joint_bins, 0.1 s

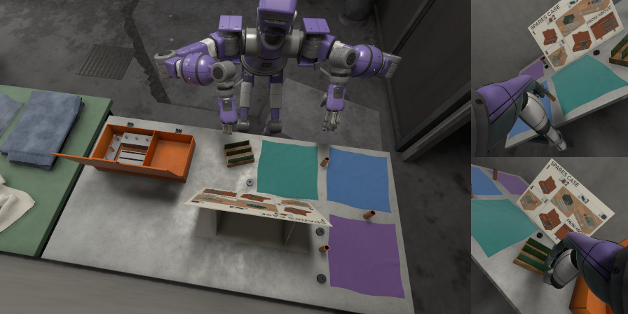R joints 134 55 -73 119 -104 87 -126, 520 -162 127, -1 0 -100, 99 16 -1, 14, tips 16 32 123, 21 59 124, 4 63 125, -12 64 122. L joints 136 63 -66 127 80 -97 61, 472 206 157, 0 0 -100, -100 0 0, 96, tips 15 12 123, 21 -106 124, 4 -106 125, -13 -107 122. Torso joints 271. Base. Camera 1086 -129 955, -46 -1 -89, -4 100 1

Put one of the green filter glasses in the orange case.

126 126 127 126 125 124 126 27 128 128 128 128 128 128 128 128 128 128 128 128 128 128 128 128 128 128 128 255 128 128 128 128 128 128 128 128 128 128 128 128 128 128 128 128
